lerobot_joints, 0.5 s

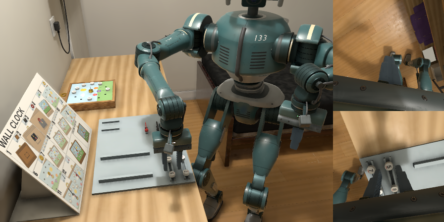R joints 92 10 -101 59 -82 82 11, 572 -59 57, -1 0 -100, 60 -80 0, 31. L joints 96 59 -86 111 97 -97 -132, 421 260 148, -1 0 -100, -8 -100 0, 0. Torso joints 321. Base. Camera 1197 288 690, -74 -43 -52, -48 87 -3
{"right_j1.pos": 92.4, "right_j2.pos": 10.3, "right_j3.pos": -101.2, "right_j4.pos": 58.9, "right_j5.pos": -82.3, "right_j6.pos": 82.3, "right_j7.pos": 10.6, "right_grip.pos": 28, "left_j1.pos": 96.2, "left_j2.pos": 58.9, "left_j3.pos": -86.4, "left_j4.pos": 110.9, "left_j5.pos": 96.7, "left_j6.pos": -97.3, "left_j7.pos": -132.1, "left_grip.pos": 0, "t1.pos": 320.5, "forward.pos": 0.0, "left.pos": 0.0, "turn_left.pos": 0.0}

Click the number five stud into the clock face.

{"right_j1.pos": 90.1, "right_j2.pos": 10.2, "right_j3.pos": -102.3, "right_j4.pos": 58.4, "right_j5.pos": -83.8, "right_j6.pos": 79.8, "right_j7.pos": 11.0, "right_grip.pos": 28, "left_j1.pos": 96.2, "left_j2.pos": 58.9, "left_j3.pos": -86.4, "left_j4.pos": 110.9, "left_j5.pos": 96.7, "left_j6.pos": -97.3, "left_j7.pos": -132.0, "left_grip.pos": 0, "t1.pos": 320.6, "forward.pos": 0.0, "left.pos": 0.0, "turn_left.pos": 0.0}
